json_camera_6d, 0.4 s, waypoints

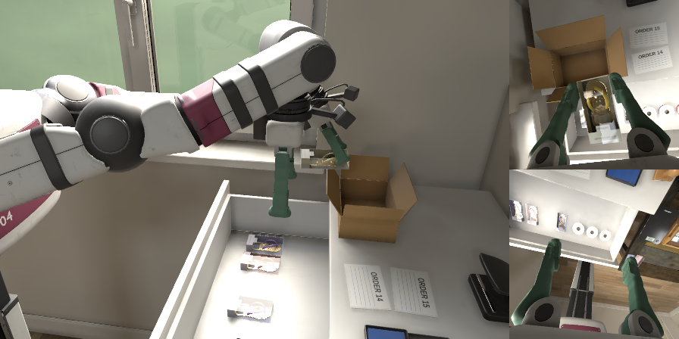R 44 30 637, 0 89 46, -16 45 -88, 100. L 190 -42 931, 51 79 35, -8 44 -89, 51. Camera 779, 0 -89 -46
{"right": {"position": [0.044, 0.030, 0.637], "rotation": [0.987, 0.075, -0.140, -0.159, 0.453, -0.877], "gripper": 0.100}, "left": {"position": [0.190, -0.042, 0.931], "rotation": [0.855, -0.431, -0.289, -0.078, 0.444, -0.893], "gripper": 0.051}}

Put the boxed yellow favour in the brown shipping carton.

{"right": {"position": [0.044, 0.030, 0.637], "rotation": [0.987, 0.076, -0.140, -0.159, 0.453, -0.877], "gripper": 0.100}, "left": {"position": [0.301, -0.085, 0.905], "rotation": [0.707, -0.629, -0.323, -0.001, 0.456, -0.890], "gripper": 0.042}}
